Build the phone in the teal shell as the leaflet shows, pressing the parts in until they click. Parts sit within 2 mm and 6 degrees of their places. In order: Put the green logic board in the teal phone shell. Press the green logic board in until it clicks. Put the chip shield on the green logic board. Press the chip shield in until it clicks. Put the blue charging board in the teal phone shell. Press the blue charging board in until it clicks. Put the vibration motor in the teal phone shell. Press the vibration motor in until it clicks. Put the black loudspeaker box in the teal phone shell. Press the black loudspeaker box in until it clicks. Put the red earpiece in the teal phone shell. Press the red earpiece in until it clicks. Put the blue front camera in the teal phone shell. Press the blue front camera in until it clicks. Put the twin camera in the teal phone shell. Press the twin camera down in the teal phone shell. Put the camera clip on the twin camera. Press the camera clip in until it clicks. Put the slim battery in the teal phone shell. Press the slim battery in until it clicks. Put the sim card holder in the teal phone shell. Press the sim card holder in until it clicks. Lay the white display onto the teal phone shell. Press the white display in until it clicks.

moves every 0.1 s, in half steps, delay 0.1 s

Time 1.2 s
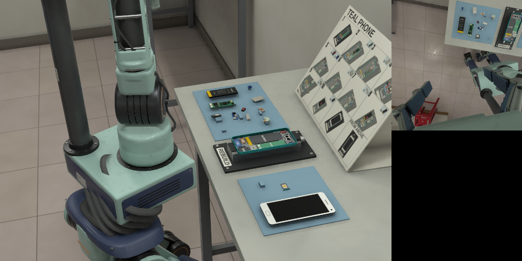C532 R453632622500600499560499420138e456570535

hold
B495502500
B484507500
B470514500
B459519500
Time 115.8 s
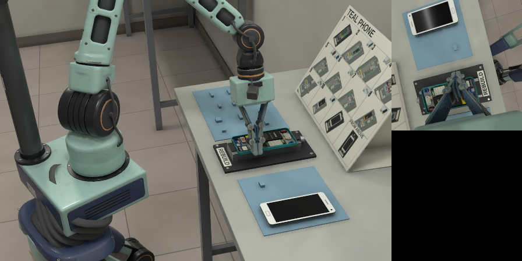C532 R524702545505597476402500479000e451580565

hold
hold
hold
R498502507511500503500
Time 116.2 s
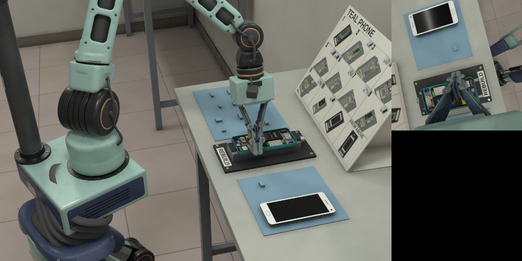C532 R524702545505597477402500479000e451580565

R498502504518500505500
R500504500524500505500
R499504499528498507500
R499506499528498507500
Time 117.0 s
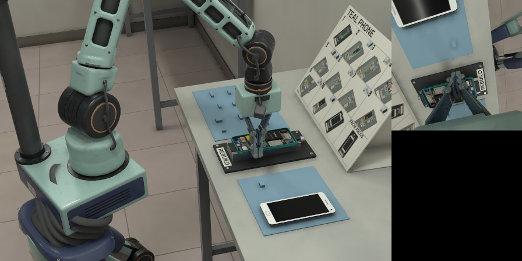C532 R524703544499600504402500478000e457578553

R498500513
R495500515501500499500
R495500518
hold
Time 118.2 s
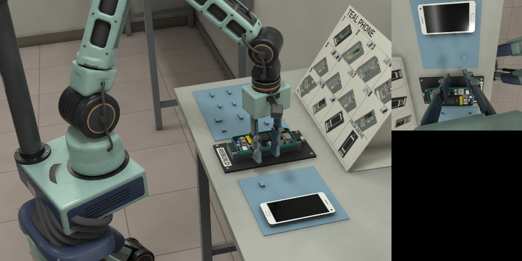C532 R530697532502600505412504452045e458577548

R536502428495430489531
R536506425495428489500
R536508430495430489500
R538510429493430487500
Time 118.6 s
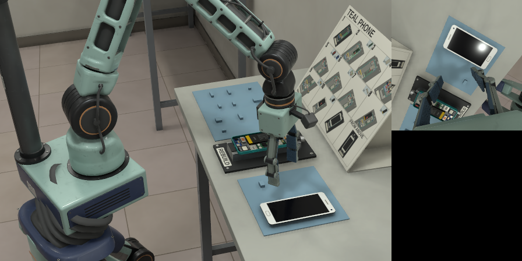C532 R538698517508600506449509414083e464578542

R535514429491430487500
R533516436489432488500
R530520442489434488500
R521518458492448491500
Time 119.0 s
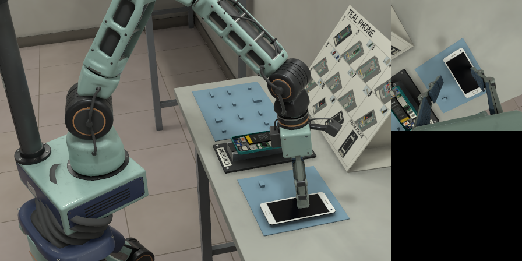C532 R546702500514599505506505400083e473582531

R511514479495468494500
R504508493496484496500
hold
hold
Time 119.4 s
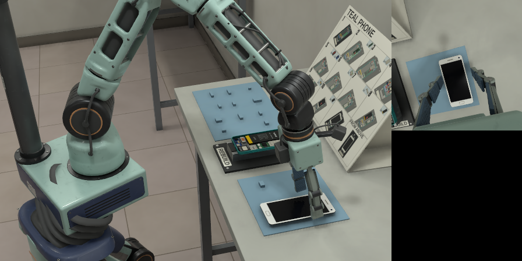C532 R548704498516598505522502402083e475583529

hold
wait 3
R499500499
hold
R499500499
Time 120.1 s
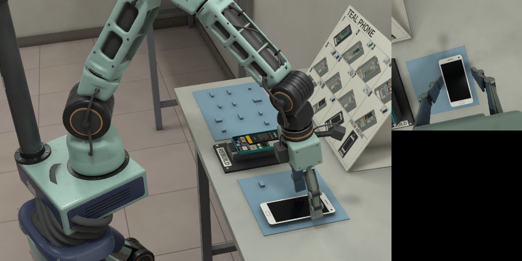C532 R547704497517598505521502402083e474583529

hold
hold
R487498504498500510500
R477498508497500520500
R476502509494500522500
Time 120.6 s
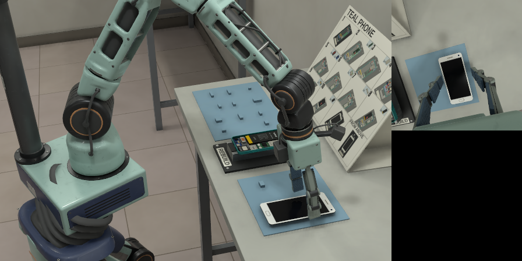C532 R545704498512599504521502402083e474583529

R481508506494500520500
R489508502495500513500
hold
hold
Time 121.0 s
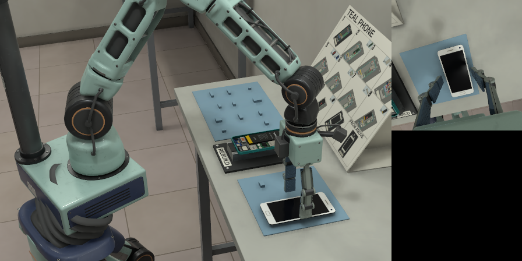C532 R542705499500600501521501402083e478585533

hold
hold
R500508500
R500514500
R500516500
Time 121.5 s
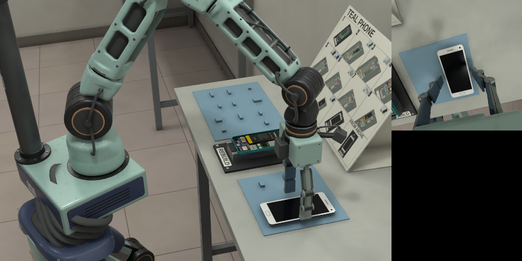C532 R542706499500600501521501402083e478586533

R499514501
R500510500
R501506501
hold
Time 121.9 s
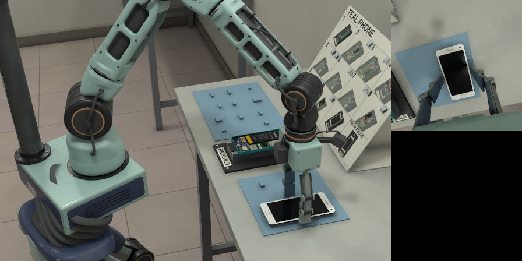C532 R542709499500600501521501402083e480587533

hold
hold
R499500499501500501488
hold
hold
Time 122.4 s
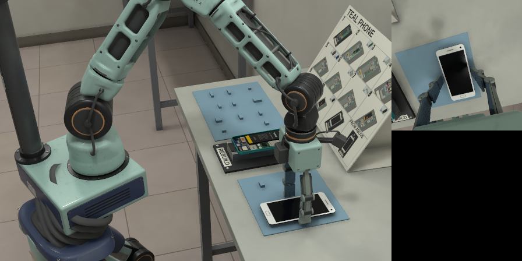C532 R542709499500600501521501402082e480587533

hold
hold
R500500500499500499496
hold
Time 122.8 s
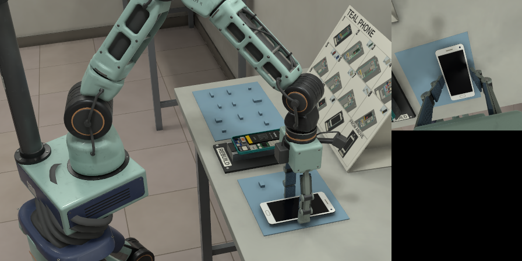C532 R542709499500600501521501402074e480587533

R500500500500500500500
hold
hold
R498480507
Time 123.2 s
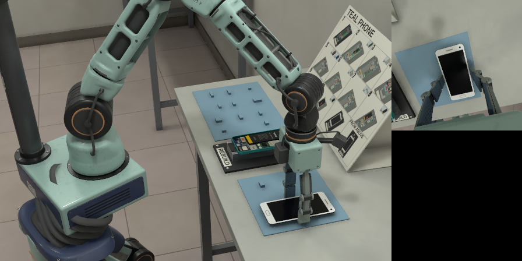C532 R542709499499600501521501402074e480587533

R497460520
R487450551
R479454583
R474464604
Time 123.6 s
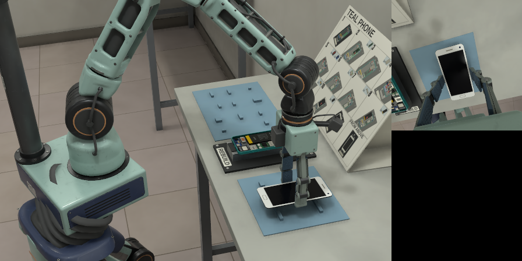C532 R540700507500600501521501402074e474583535

R471478609
R471490609
R472496611
R472504605
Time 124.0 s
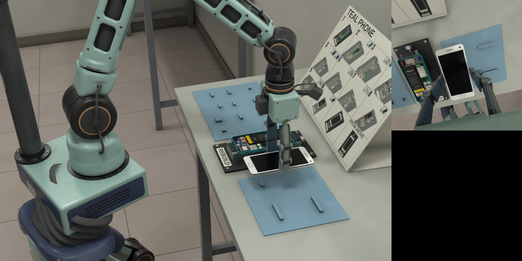C532 R534696531500600500521500402074e463578541

R476508594
R482512566
R490514539
R497508517503500500500
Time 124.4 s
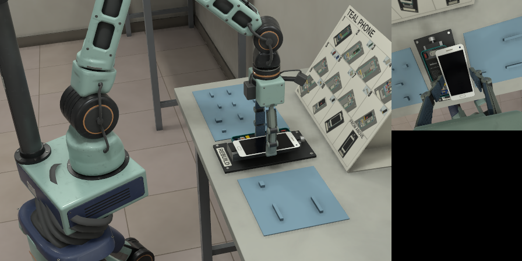C532 R529699549500600500521500402074e458577546

R498502504
hold
hold
hold
R502500534
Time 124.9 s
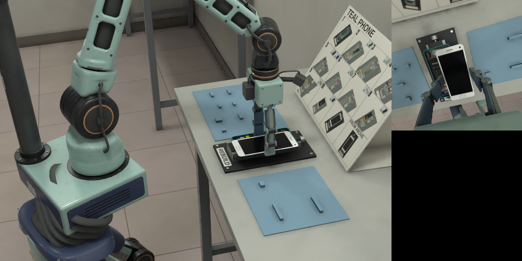C532 R529699549500600501521501402074e458577546

R502502564e503506530
R501504551
R501506518
R500504500
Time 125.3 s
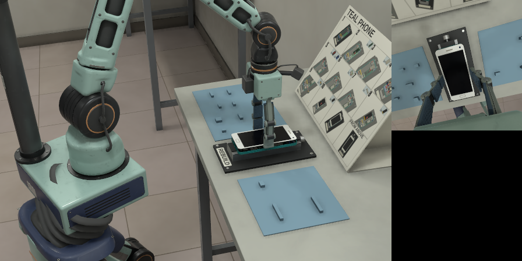C532 R529700559500600500521500402074e459578550

R499504499
R500504500
hold
hold
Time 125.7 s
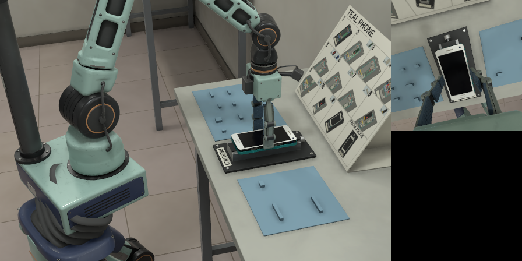C532 R529701558500600501521501402074e460578550

R500500500500500500510
R500500500500500500506
hold
hold
